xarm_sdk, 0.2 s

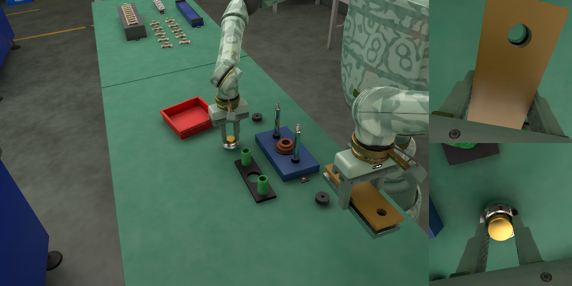R 504 -123 37, 0 0 -100, 100 -3 0, 29. L 393 311 154, -1 0 -100, 100 -3 -1, 56. Base. Camera 774 669 687, -21 -75 -62, -94 33 -8
right.set_servo_cartesian([504.0, -122.6, 36.8, -179.9, 0.0, 88.4])
right.set_gripper_position(223)
left.set_servo_cartesian([392.7, 311.1, 153.6, -179.7, 0.3, 88.3])
left.set_gripper_position(431)
base.move(0.0, 0.0, 0.0)

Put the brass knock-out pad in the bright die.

right.set_servo_cartesian([503.5, -123.5, 35.5, -179.9, -0.5, 88.4])
right.set_gripper_position(447)
left.set_servo_cartesian([392.4, 310.6, 157.6, -179.7, 0.2, 88.3])
left.set_gripper_position(351)
base.move(0.1, -0.1, 0.0)
